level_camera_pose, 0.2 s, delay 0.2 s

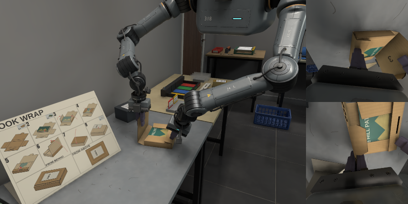R -70 492 924, 2 100 2, 97 -1 -26, 8. L 80 542 883, -22 82 53, -90 -38 22, 0. Base. Camera 1392, -1 38 92, 100 2 0
R483623481502600502597499474008 L520636471478582553410462522000 B500500500

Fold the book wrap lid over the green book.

R491621479497600504597504475000 L521639471478583552410463522000
